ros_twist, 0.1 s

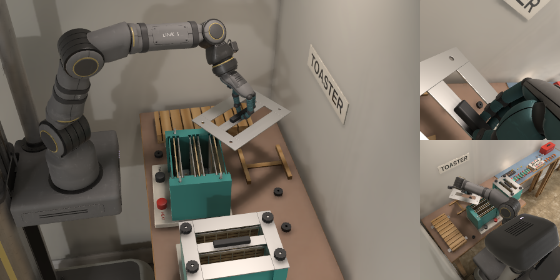R 515 -44 237, 0 1 -100, 57 -82 -1, 9, tips 13 29 104, 18 51 105, 4 51 105. Base. Camera 256 -1022 1009, 13 75 -65, 99 -17 0

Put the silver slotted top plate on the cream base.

twist: {linear: {x: -0.162, y: -0.058, z: 0.068}, angular: {x: 0.01, y: -0.06, z: 1.09}}
gripper: {position: 0.000}
thumb: {thumb_x: 0.000, thumb_y: 0.000, thumb_z: 0.000}
index: {index_x: 0.000, index_y: 0.000, index_z: 0.000}
middle: {middle_x: 0.000, middle_y: 0.000, middle_z: 0.000}
cmd_vel: {linear: {x: 0.000, y: 0.000}, angular: {z: 0.00}}
